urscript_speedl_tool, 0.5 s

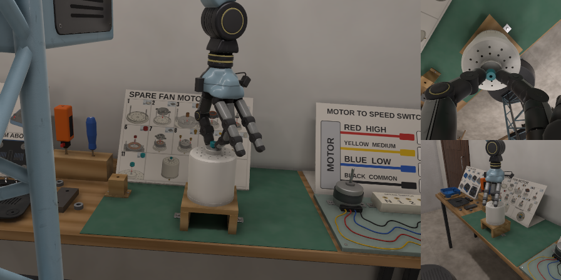R 28 279 851, -1 100 -1, 62 0 -79, 14, tips 0 -20 176, 30 125 157, 0 18 179, -30 125 157. Base. Camera 1285, 2 32 95, 100 -6 0

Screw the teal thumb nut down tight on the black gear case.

speedl(in_tool([0.000, 0.000, 0.000, 0.00, 0.00, 0.00]), a=5)
rq_move(255)
set_thumb([0.000, 0.007, -0.001])
set_index([0.000, -0.025, 0.019])
set_middle([0.000, -0.009, -0.002])
set_ring([0.000, -0.025, 0.019])
set_base([0.000, 0.000, 0.000])
